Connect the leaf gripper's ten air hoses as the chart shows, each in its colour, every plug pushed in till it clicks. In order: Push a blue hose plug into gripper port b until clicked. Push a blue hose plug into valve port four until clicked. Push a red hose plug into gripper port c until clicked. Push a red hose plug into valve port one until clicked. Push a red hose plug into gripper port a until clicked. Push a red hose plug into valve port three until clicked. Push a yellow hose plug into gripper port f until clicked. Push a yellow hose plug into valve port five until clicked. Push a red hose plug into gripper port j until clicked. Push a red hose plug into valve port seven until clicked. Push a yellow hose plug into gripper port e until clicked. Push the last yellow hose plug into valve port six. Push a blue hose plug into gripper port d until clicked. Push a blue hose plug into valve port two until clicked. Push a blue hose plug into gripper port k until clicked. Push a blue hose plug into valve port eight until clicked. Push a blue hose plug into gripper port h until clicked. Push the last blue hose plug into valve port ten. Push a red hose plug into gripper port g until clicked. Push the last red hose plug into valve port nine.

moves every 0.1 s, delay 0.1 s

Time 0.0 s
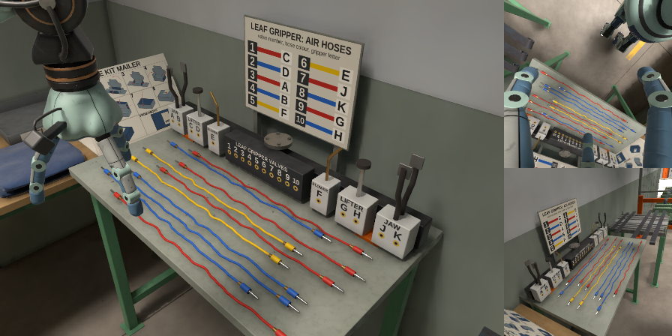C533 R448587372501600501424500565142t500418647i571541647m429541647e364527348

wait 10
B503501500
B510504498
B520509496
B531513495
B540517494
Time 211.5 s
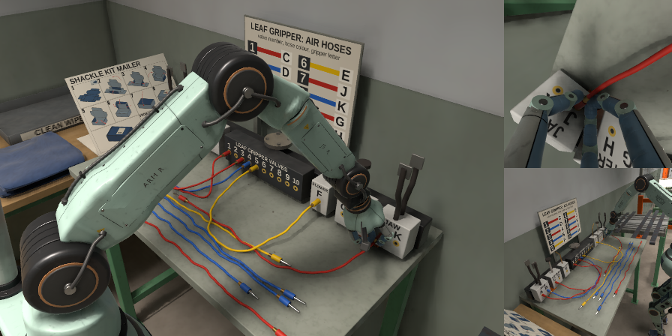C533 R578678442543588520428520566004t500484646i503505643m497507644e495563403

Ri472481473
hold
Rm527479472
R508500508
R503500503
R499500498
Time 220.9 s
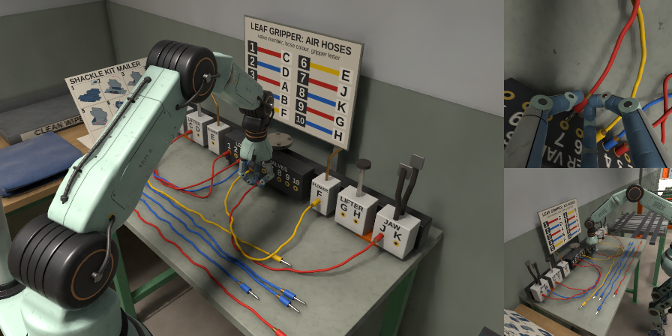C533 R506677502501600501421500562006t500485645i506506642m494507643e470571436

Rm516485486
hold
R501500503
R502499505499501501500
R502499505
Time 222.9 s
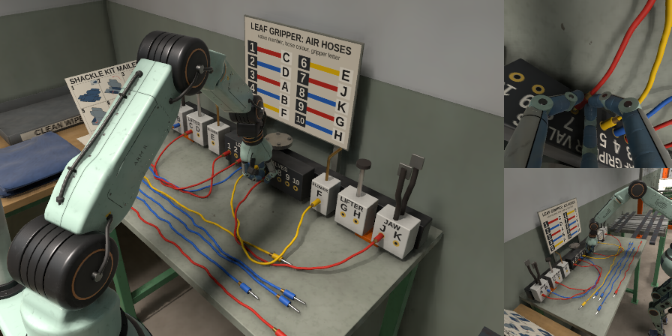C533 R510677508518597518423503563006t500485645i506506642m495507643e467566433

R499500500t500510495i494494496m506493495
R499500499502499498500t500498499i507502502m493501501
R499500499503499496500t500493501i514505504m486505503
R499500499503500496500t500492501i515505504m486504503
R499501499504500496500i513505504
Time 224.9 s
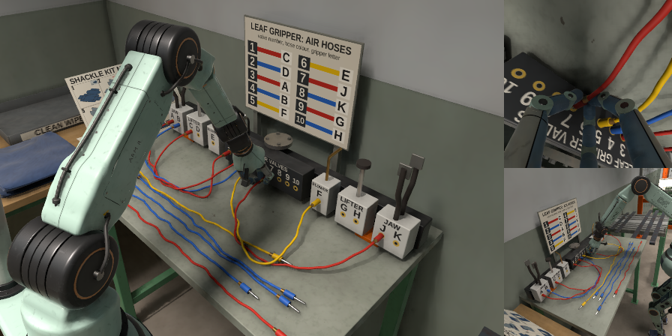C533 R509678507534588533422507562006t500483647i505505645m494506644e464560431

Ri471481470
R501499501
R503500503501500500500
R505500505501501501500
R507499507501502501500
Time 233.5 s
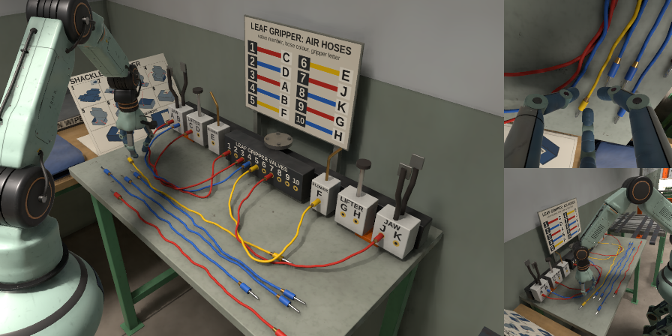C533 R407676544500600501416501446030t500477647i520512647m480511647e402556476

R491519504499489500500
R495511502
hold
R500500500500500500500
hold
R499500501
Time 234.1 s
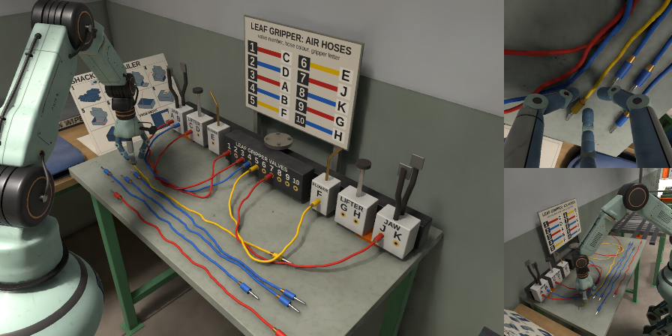C533 R404682546500600500425500434030t500477647i520512647m480511647e400561482

R493500505
R487500509
R486500510500499501500
R490502508t500501500
R495510504t500506498i493496497m507496497
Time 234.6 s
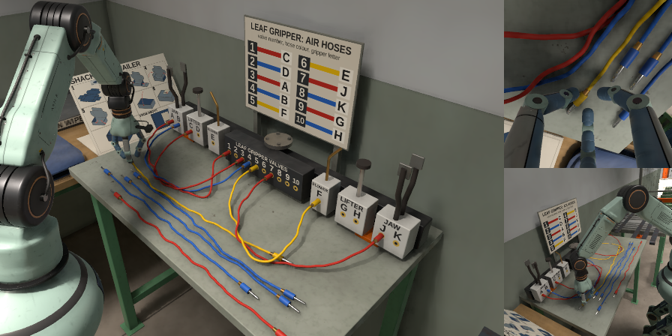C533 R400682549500600500425500434030t500477647i520512647m480511647e398563483

R499517501t500504500i496498500m504498500
R500515500t500501500i499500500m501500500
R500509500501500499500t500505498i494497498m506497498
R499504499504500494500t500513494i485491492m515491492
R497502498506500490500t500519490i477486485m523486485
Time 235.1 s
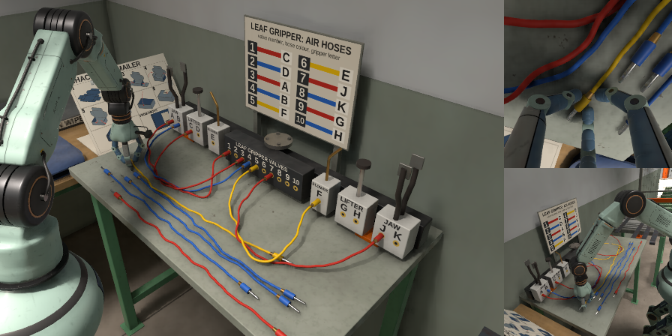C533 R399688550500600500425500434021t500482646i516510646m484509646e398566486

R497501498505500492500t500519490i480487486m520487486
Ri485489489m515488489
Rt500514494i492493495m508492495
Rt500513494i493493495m507492495
Rt500514493i490491493m509491493
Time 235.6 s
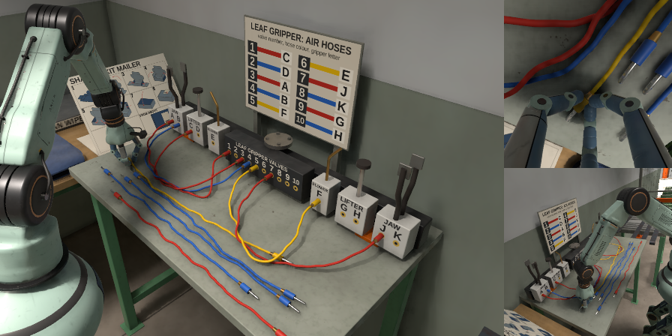C533 R398688549510599507426512434007t500485645i507507642m494507642e395564485

Rt500517491i487490491m512489491
Rt500519490i485489489m514488489
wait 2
R500486500502500500500t500518490
R500469500504500500500
R498454501506501500500t500513494i492492494m508491494
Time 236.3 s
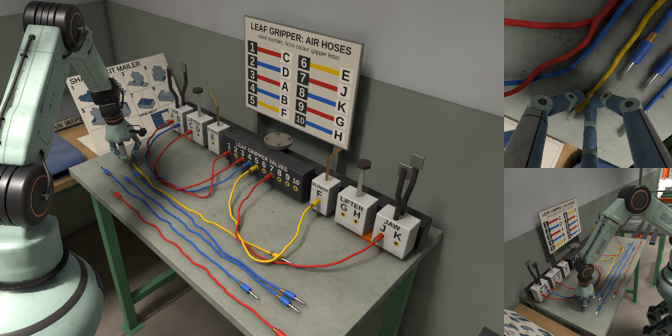C533 R398684550510599509426514434007t500485645i506507642m495507642e395562483

R495447502508502501500t500512494m507492494
R491444505509503501500t500513493i491492493m508491493
R488444507509503502500t500513493i492492494m507492494
R487445509509504502500t500515492i490491492m510490492
R487446509509504503500t500513494i491492494m508491494
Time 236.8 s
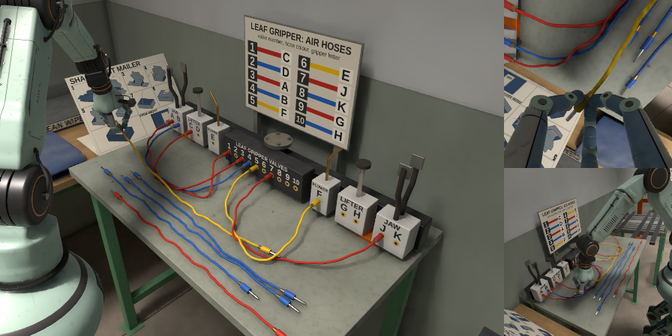C533 R394655552509597524422522441007t500485645i507507642m494507642e393546467

R487445509509504504500i492492494m507492494
R487445509509505504500
R486445509510506505500
R486446509510506505500
R486445509509505506500
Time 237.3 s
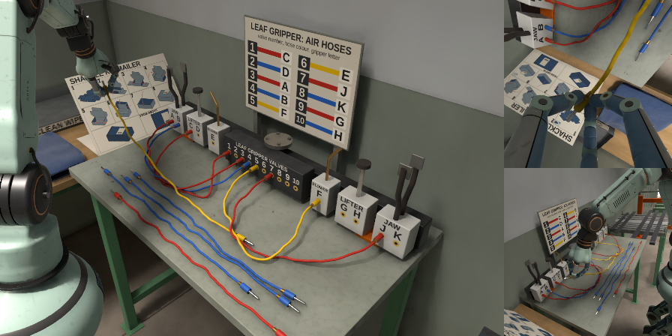C533 R386625557505591541415525453007t500484646i507507642m494507642e392537452

R485445509509505507500
R485446508510506507500
R488452506508506507500
R505484499501509506500
R525519493493513506500
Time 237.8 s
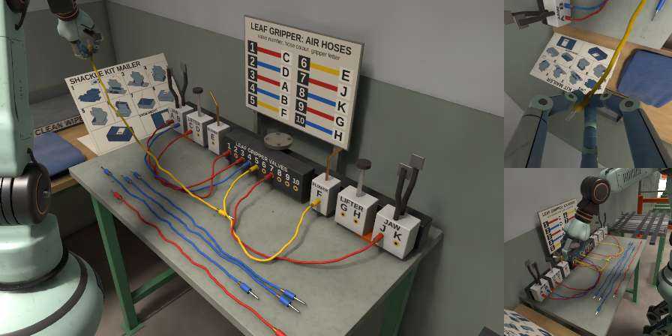C533 R379597561499584554408521467007t500484646i507507642m494507642e392532442

R536537492490515505500
R539541491489516505500
R539541491489517504500t500514493i491492493m508491494
R540541491488517504500t500513493i492492494m507492494
R539540492489517504500t500514493i491492493m508491494
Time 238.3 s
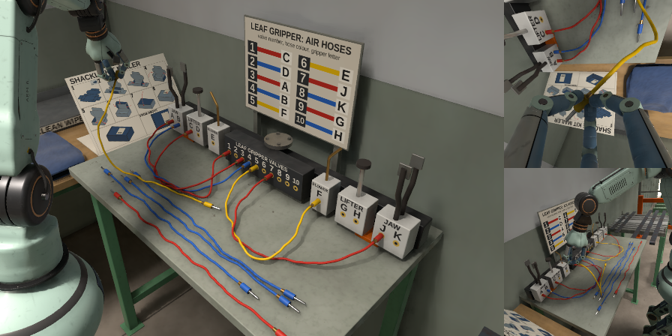C533 R399617556504593536401507493007t500484646i507507642m494507642e395535448

R540541492490517504500t500513493i492492494m507492494
R540541492490517504500
R540541492490516504500
R540541493491516503500
R540541493492516503500
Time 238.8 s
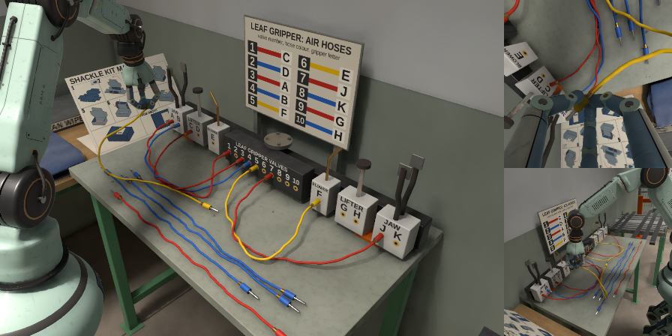C533 R421640551504599516403500523007t500485646i507507642m494507642e403543461

R539540493493515503500i491491493m509491494
R540541494493515503500i492492494m507492495
R540541495494514502500
R540541496495514502500
R536538500497512501500t500515492i490491492m510491492
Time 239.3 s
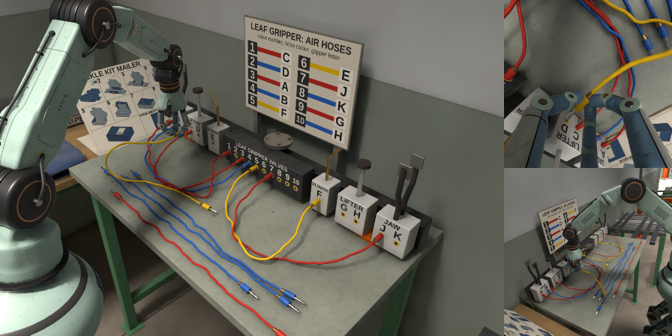C533 R443663548501600502413499550007t500485646i507507642m494507642e415557474

R531533504498509500500t500513493i491492493m508492493
R524525508500506499500t500514492i490491492m510491492
R516517510501503499500t500516491i488489490m512489490
R507508506t500518490i486488489m514488489
R502503502t500516492i488490491m512490491
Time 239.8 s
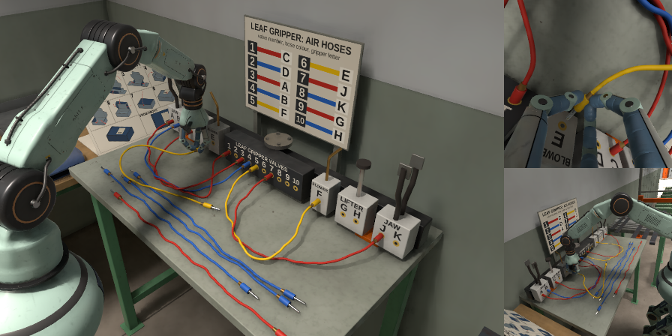C533 R456677551500600500420500560007t500485645i506507642m494507642e424572481

Rt500512494i493492495m508492495
hold
Rm508492494
hold
hold
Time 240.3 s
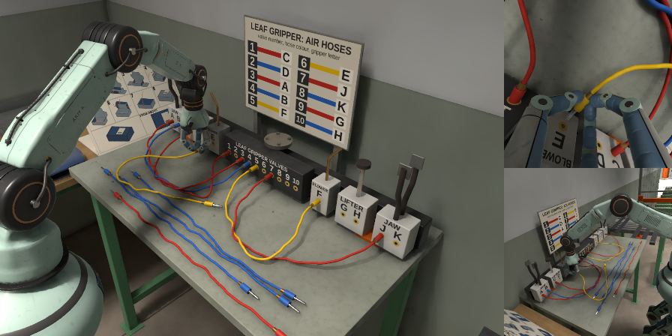C533 R457677551500600500420500560007t500485645i507507642m494507642e424573482

hold
hold
hold
hold
hold
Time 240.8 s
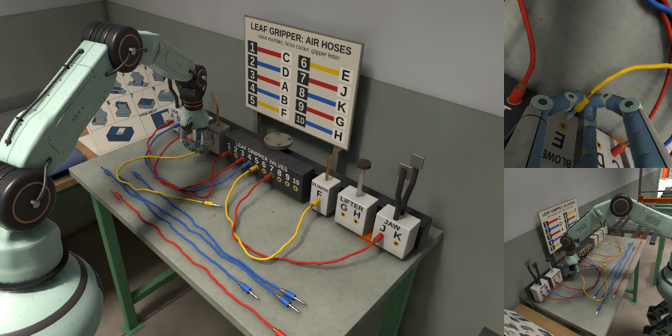C533 R457677551500600500420500560007t500485646i507507642m494507642e424573482

hold
hold
hold
hold
hold
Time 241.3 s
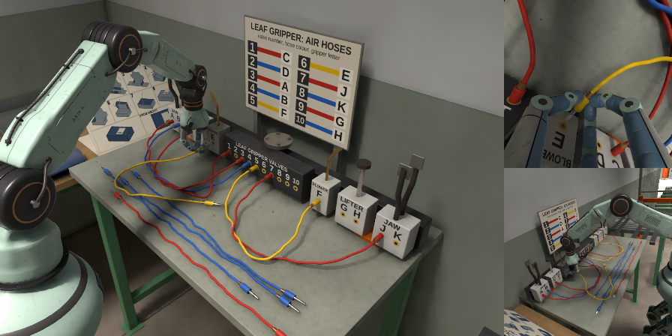C533 R457677551500600500420500560007t500485646i507507642m494507642e424573482

R500500501
R501500502
R503499504
R503499505500499501500
R503500505
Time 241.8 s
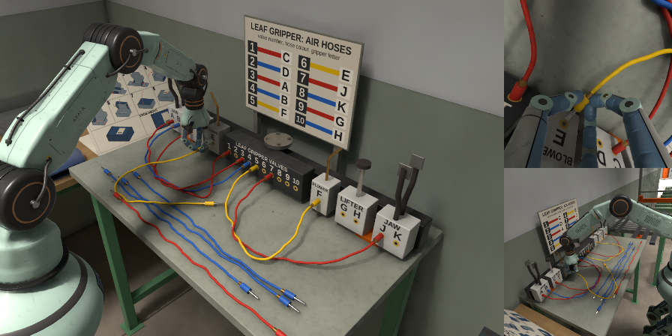C533 R457677552500600500420500560007t500485646i507507642m494507642e425574482

R503500504500499500500
R504499504
R504499504
R504500504i493493495m508492493
R504500504
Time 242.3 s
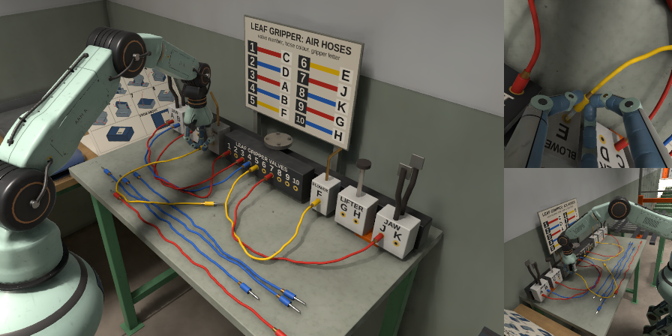C533 R459677555499600500419500559007t500485646i507507642m494507642e426576484

R504500504502500498500
R503500503504500496500
R503499502506500494500
R503499503509500491500t500513493i492492494m508491494
R503500503511500488500t500515492i489491492m510490492
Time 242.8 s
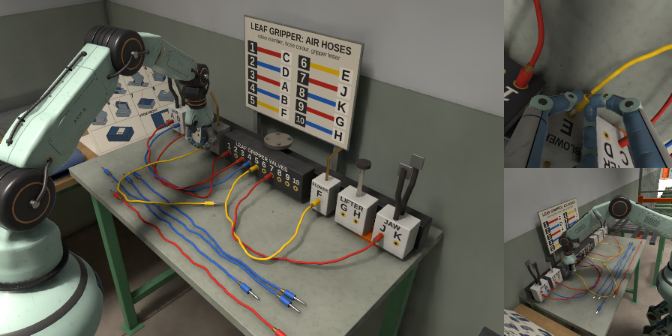C533 R461677556506600507419501559007t500485645i507507642m495508642e425575483

R502499503509500491500t500517491i486489490m512488490
R501499502504500496500t500518489i485488488m514487488
Rt500518490i486489489
Rt500520490i485488489m515487488
hold
